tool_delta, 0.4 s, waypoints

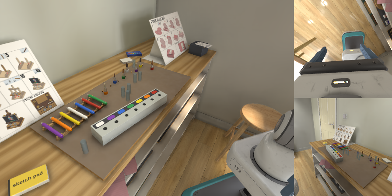R 249 253 68, 0 100 0, -34 0 94, 110. Base. Camera 502, 3 59 81, 100 -5 0

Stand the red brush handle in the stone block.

R500502500500500500500 B549495391
